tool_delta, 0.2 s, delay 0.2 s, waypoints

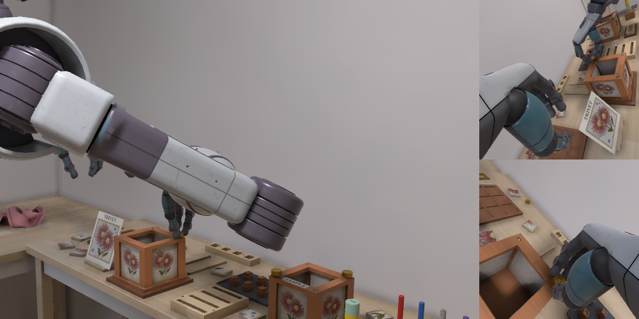R -159 501 1628, 1 100 5, 35 -5 94, 12, tips 19 43 152, 34 74 154, 9 77 154. L -462 381 1821, 17 98 -1, -98 17 7, 36, tips 22 -30 153, 34 -86 155, 9 -86 154. Base. Camera 652, 0 18 98, 100 -2 0

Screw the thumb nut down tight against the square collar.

R499501500499498515488t507527490i497488495m499486494 L500500500500500500501t500500500i500501500m500500500 B500500500
